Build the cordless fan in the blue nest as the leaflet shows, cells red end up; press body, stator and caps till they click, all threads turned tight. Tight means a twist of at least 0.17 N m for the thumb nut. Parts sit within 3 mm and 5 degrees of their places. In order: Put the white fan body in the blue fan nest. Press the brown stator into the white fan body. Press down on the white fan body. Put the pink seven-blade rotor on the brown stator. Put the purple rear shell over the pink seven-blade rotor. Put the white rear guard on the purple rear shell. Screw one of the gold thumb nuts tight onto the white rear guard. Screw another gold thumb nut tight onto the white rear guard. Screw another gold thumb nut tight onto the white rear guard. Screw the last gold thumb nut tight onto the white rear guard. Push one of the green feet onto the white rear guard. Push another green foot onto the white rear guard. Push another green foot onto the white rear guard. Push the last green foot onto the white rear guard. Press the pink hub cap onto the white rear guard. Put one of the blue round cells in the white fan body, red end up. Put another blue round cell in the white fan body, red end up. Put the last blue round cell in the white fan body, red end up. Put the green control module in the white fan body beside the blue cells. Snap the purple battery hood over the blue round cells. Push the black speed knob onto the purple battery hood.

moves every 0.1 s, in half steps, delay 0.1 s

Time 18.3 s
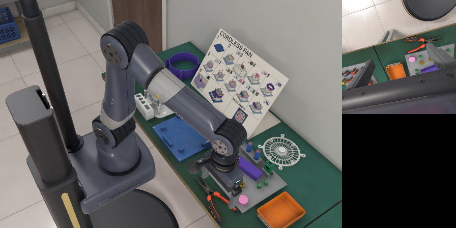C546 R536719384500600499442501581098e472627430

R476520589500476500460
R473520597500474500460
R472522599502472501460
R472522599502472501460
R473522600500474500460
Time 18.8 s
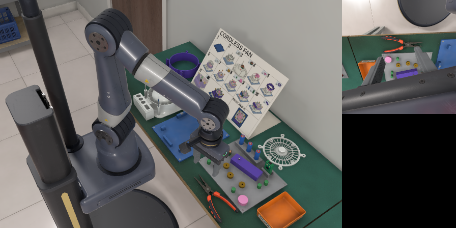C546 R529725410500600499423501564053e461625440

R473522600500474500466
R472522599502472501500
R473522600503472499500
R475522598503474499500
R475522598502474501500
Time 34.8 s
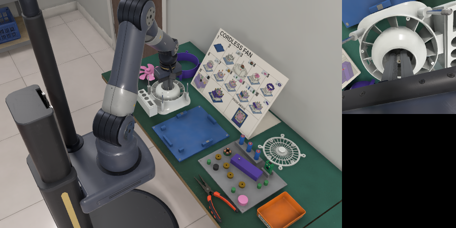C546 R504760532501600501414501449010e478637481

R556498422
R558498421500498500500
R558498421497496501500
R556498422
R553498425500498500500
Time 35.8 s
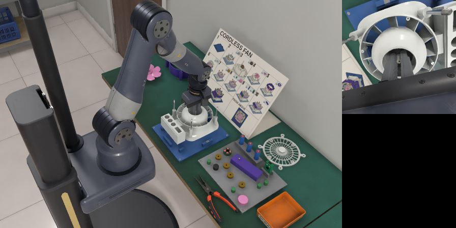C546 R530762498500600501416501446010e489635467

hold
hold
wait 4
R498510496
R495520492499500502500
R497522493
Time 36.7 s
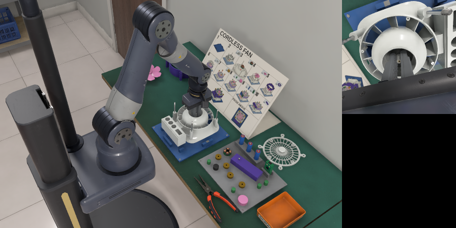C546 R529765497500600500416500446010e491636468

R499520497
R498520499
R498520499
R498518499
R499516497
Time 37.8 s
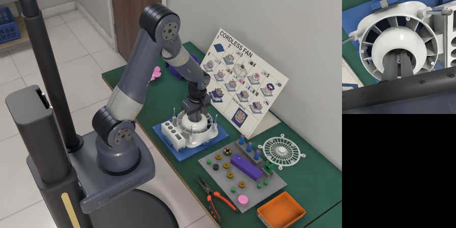C546 R529770497500600501416500446010e494639471

hold
hold
R498496499500500500510
R500498500500500500507
R500500500
hold
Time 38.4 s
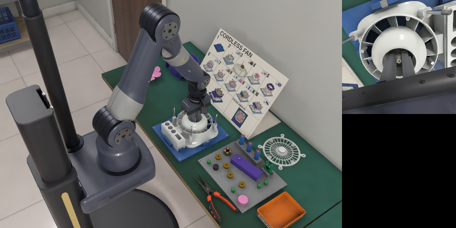C546 R529770497500600500416500446017e494639471

R498500499
hold
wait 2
R499488497
R499476497
R499466497
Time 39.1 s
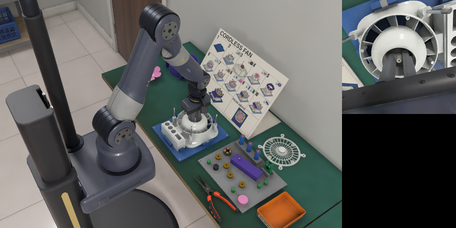C546 R529768497500600500416500446017e493638469

R502460497500502500524
R507456485500512500500
R516458468500528500500
R528470446500558500500
R540486431500582500500
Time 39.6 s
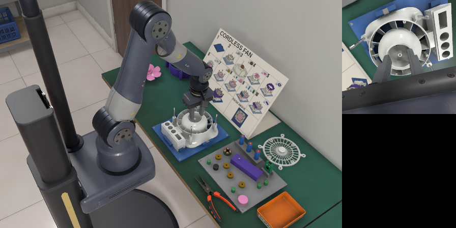C546 R532758492500600501408501460041e487633461

R552502427500592500500
R561512432500592500500
R569524438500594500500
R572534444498596499500
R570538455497592501500
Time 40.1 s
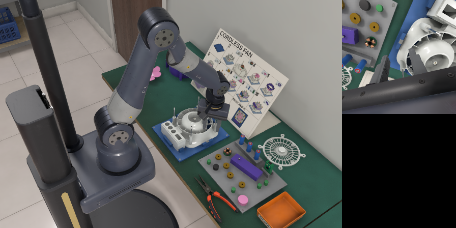C546 R548761473500600501411500545041e499637456

R566534464499582502500
R550530475500554500500
R531526485499524497500
R514516493
hold
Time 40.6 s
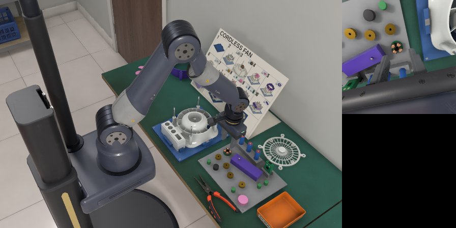C546 R561769466500600500445500584041e510644454

R498500499500500500500
hold
R500502500
R498514499
R498528496
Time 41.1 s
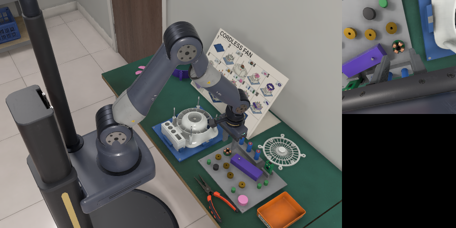C546 R561771466500600500445500584041e511645454

R498536496
R497536498
R497532498
R498526499
R498514499
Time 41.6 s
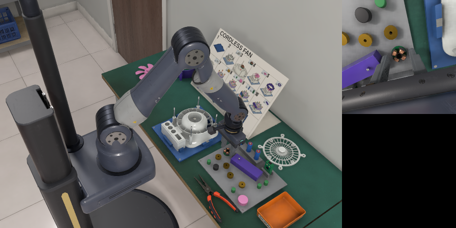C546 R561780465500600500445500584041e517650455

hold
hold
R500498500500500500460
hold
hold
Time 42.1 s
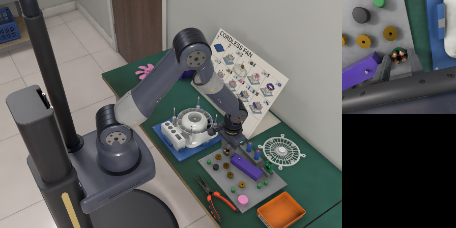C546 R561781465500600500445500584030e517650456

R498500499
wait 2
R498488499
R498474499
R495458504
R485446512
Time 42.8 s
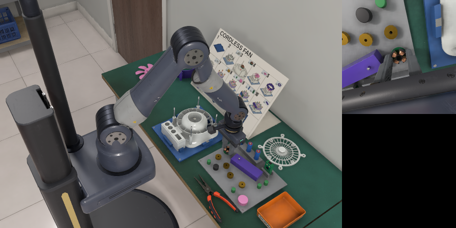C546 R561776466500600500445500584030e514647455

R468438531
R451438547
R441444555
R437450560
R434460565
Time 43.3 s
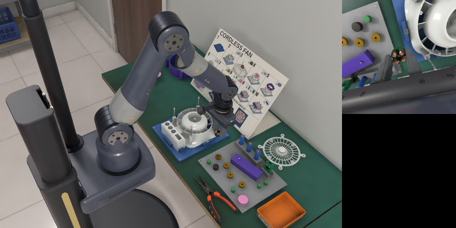C546 R548760478501600500445500584030e497637458

R431470565500502500500
R433484564
R437496560
R451506547
R469512530
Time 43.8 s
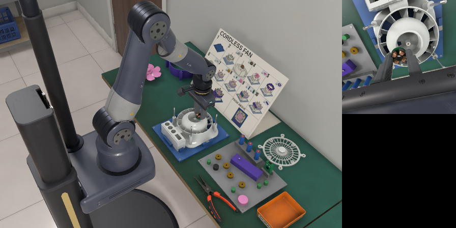C546 R531757495501600500446501584030e486633463

R484510514
R495502504
hold
hold
R500516500502500501500
R500530500
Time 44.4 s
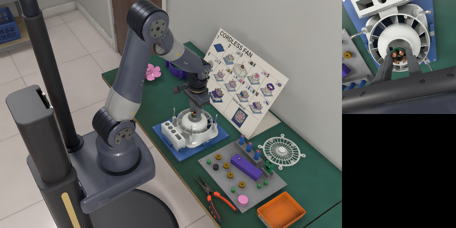C546 R529758497501600500446500584030e487634465

R501532498
R499526497
R499524497
R497530498
R497534498
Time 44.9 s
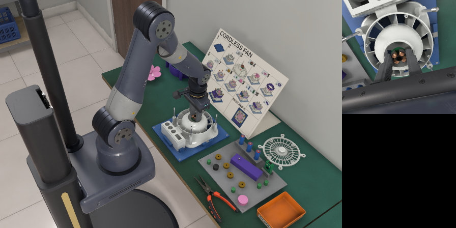C546 R529765497500600501446499584030e492637469

R498530499
R499528497
hold
hold
R499524497
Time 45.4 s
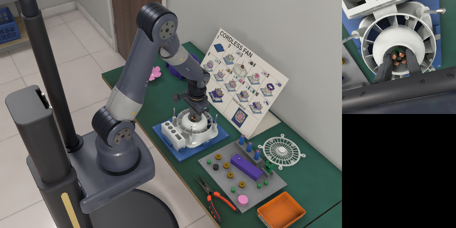C546 R529768497501600501446499584030e493638469

hold
R499514497
hold
hold
R501502498
R501496498
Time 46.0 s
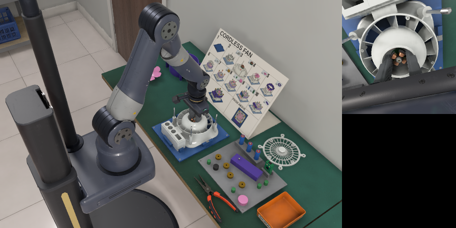C546 R529770497501600501446500584030e494639470

R501494498
hold
hold
R498496499500500500510
R498498499500500500503
hold
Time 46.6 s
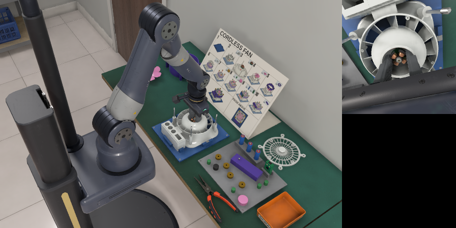C546 R529770497501600501446500584034e494638470

R500500500
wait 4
R498496499
R498494499
R498492499
R498490499
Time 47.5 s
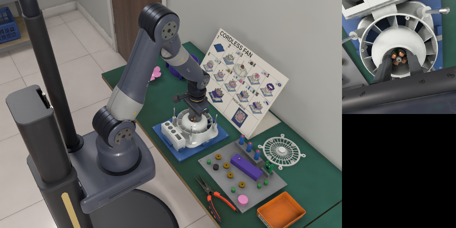C546 R529769497501600501446500584032e493638470

R498490499
R498490499
R498488499
R500484500
R500482500
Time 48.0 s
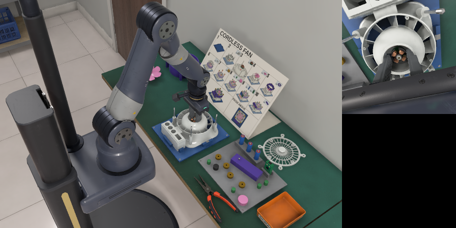C546 R529767497501600501446500584032e492637469

R498480499
R498480499
R496476502
R490470515
R480468535500498500497
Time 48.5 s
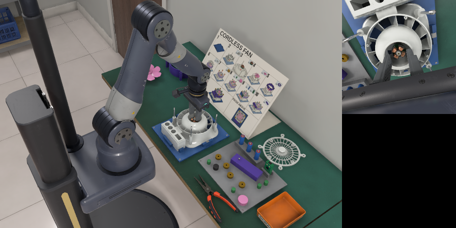C546 R528761498501600501446500584033e487634466

R465480561500494500500
R452494581500490500500
R448500590502488501500
R447502592502488501500
R445504593500488500500
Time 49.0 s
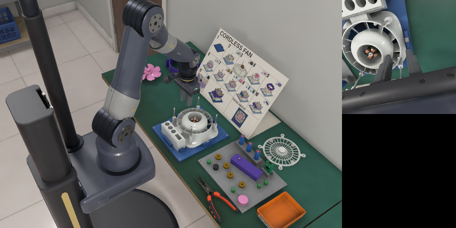C546 R517757517501600501440500580030e481635475

R445504593500490500500
R446502594502490501500
R447502592502490501500
R446502591502490501500
R445502593502488501500
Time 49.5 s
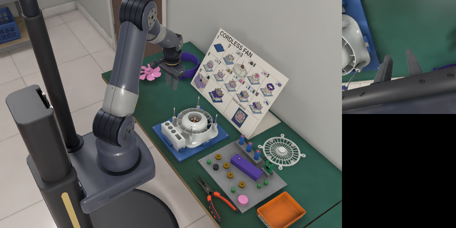C546 R502758543501600500432500574030e476641489

R447502592500488500500
R447502592500490500500
R447502592502490501500
R446502591502490501500
R447504589500488500500
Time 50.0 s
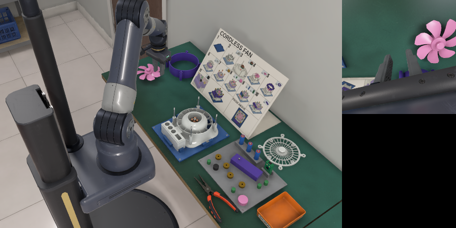C546 R488759569501600500425501566030e470652504

R452504581500488500500
R464510563502492501500
R476512541
R488508518
hold
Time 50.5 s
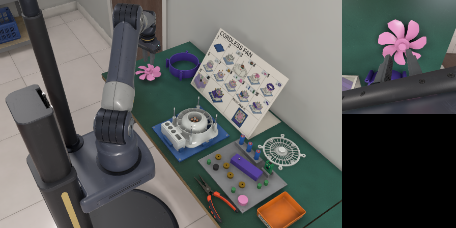C546 R477762587501600500421501561030e466661514

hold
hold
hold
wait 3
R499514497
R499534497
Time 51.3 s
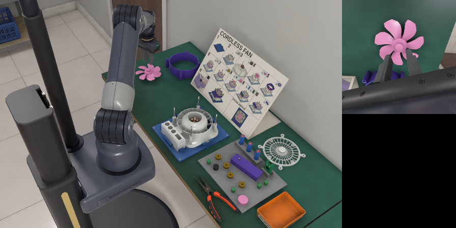C546 R477762587501600500421500561030e466662514

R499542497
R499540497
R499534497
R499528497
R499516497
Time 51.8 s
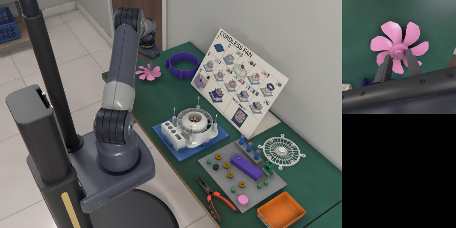C546 R477773587500600500421500561030e467667518

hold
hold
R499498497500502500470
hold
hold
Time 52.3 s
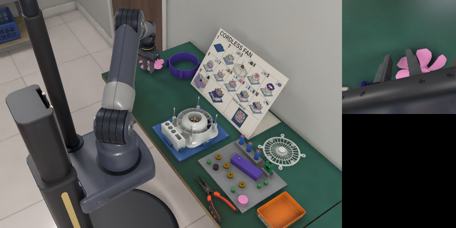C546 R477774587500600500421500562022e467667518

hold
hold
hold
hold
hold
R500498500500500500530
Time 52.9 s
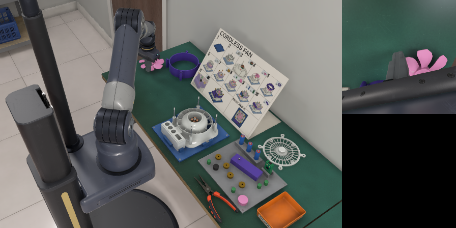C546 R477774587500600500421500562000e467667518

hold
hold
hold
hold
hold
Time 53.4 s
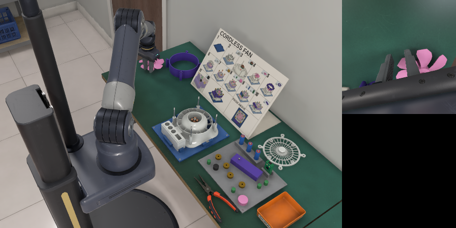C546 R477774587500600500421500562030e467667518

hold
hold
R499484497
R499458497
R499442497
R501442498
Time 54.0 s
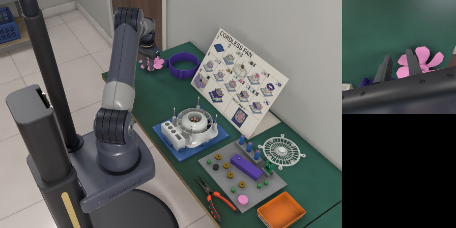C546 R477767587500600500421500562030e466663515

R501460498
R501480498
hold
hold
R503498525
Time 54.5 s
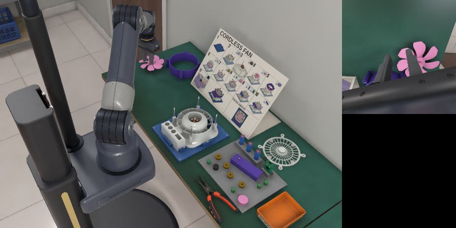C546 R477762587500600500421500562030e466661514

R507500555
R513506580500498500500
R515514586
R510532559
R505546525
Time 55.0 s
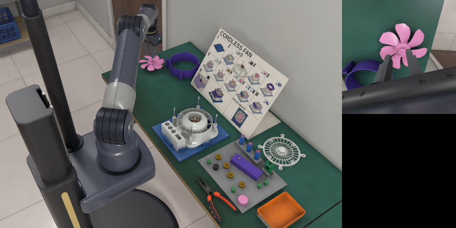C546 R480765605500600499421501561030e468681525

R501546506
R500540500
R499522497
R499506497
hold
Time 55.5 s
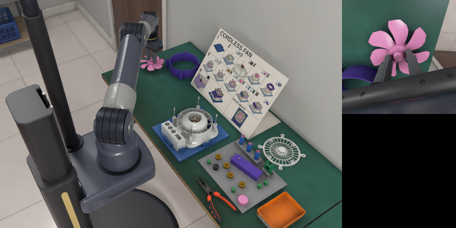C546 R480774606501600500421500561030e468687527

hold
R499498497502500501470
hold
hold
hold
hold
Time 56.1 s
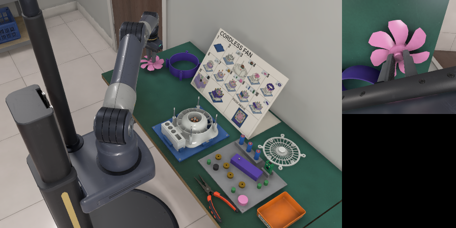C546 R480774606500600501421500561018e468686527

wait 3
R500486500
R499472497
R503454488
R510444473500498500500
R523444446500494500500
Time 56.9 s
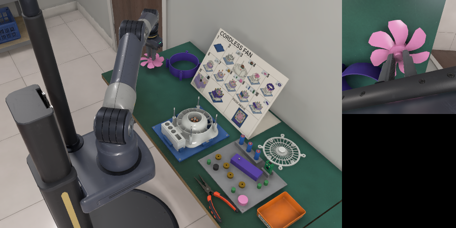C546 R481767605500600501421500561018e469679524

R535456420498490499500
R542466406498488499500
R543472401500488500500
R542474399500490500500
R542476399498490499500
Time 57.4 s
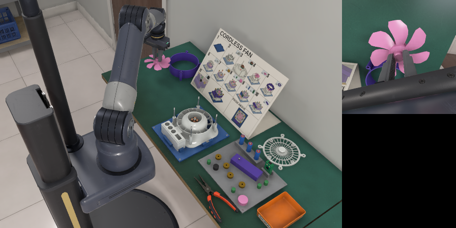C546 R491757582500600501415500553018e473656508

R543476401498488499500
R543476404500488500500
R543476401500490500500
R544476400498490499500
R543476401498490499500
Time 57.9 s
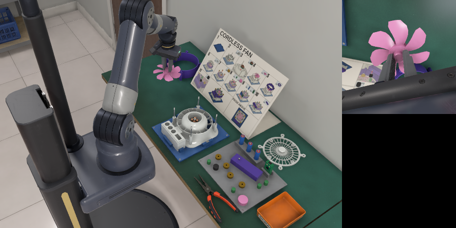C546 R503751555501600501410500544018e476641490

R542476403499488502500
R544478400499486502500
R545480401498486499500
R544486402498490499500
R544490400500492500500
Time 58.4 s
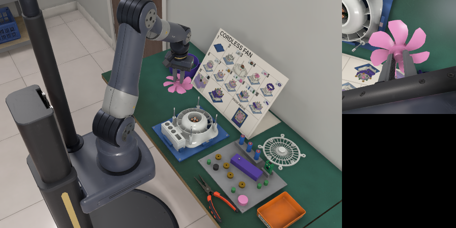C546 R515746529500600501405500533018e478633473

R544494400500490500500
R545498401498488499500
R543502404498488499500
R539506414498490499500
R526520441
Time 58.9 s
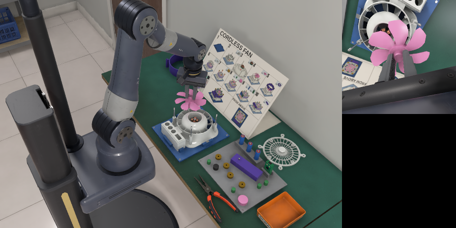C546 R526746502500600501403500523018e479630460

R513532473
R504524493
R501508498
hold
hold
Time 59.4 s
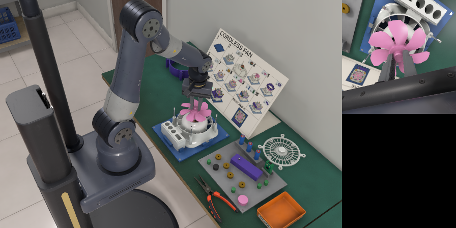C546 R529751497501600500402501522018e482631461

hold
hold
hold
R500500500
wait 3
R500512500
R500526500
R501528498
R499524497
